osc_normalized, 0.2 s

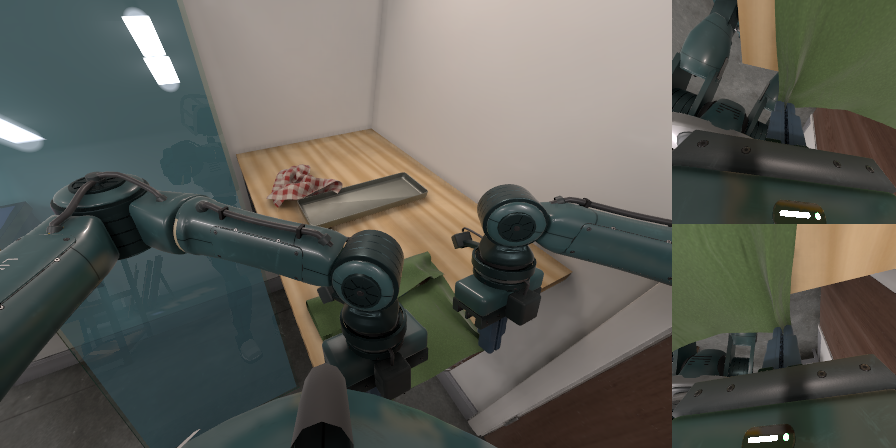R 282 -242 852, -30 -12 -95, 38 -92 0, 2. L 209 -63 851, -30 -11 -95, 37 -93 -1, 2. Base. Head -2 42. Camera 113 -3 1249, 74 -3 -67, -4 -100 0

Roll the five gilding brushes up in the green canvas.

[-0.035, -0.019, 0.009, -0.021, 0.057, 0.001, 0.91, -0.030, -0.012, 0.014, -0.013, 0.049, 0.000, 0.91, 0.000, 0.000, 0.000, 0.000, 0.000]
